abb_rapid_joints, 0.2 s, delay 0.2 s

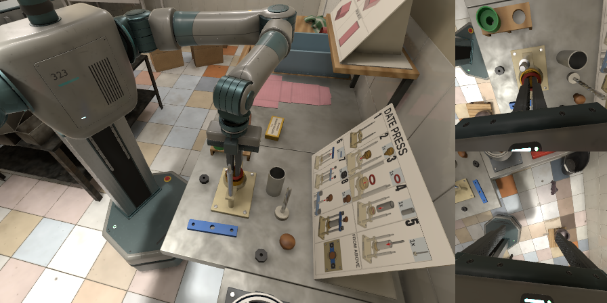R joints -13 132 30 105 -47 90 -149, 468 -393 1242, 0 0 -100, 0 -100 0, 128. L joints 94 32 -94 113 -88 87 15, 538 110 943, 0 0 -100, 91 41 0, 7. Torso joints 679. Base. Camera 774 -206 1473, -42 51 -75, 80 61 -3
T_ROB_R: MoveAbsJ [-12.6,132.2,30.2,105.0,-47.2,89.8,-148.8], vmax, fine, tool0;
T_ROB_R: g_MoveTo 128.0;
T_ROB_L: MoveAbsJ [94.2,31.9,-94.0,113.3,-87.7,86.9,15.4], vmax, fine, tool0;
T_ROB_L: g_MoveTo 6.9;
Set_torso [679.0];
Set_base [0.0,0.0,0.0];

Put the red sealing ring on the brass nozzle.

T_ROB_L: MoveAbsJ [93.8,32.1,-94.2,113.8,-88.1,86.6,15.6], vmax, fine, tool0;
T_ROB_L: g_MoveTo 10.0;
Set_base [-0.2,0.0,0.0];
